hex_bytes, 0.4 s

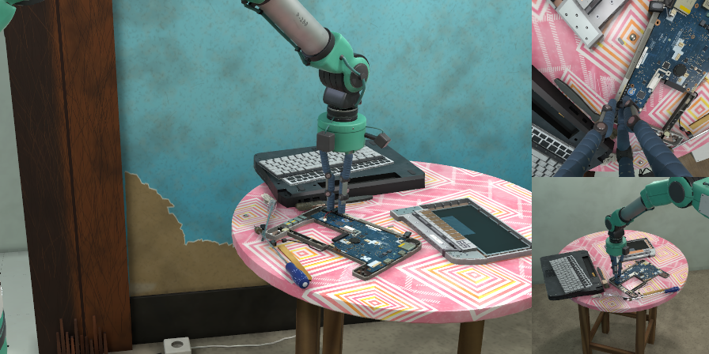R 162 787 1733, 0 100 0, 40 0 -92, 16. Camera 821, 0 39 92, 100 -1 0

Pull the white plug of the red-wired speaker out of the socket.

8087E8853800800800E9F
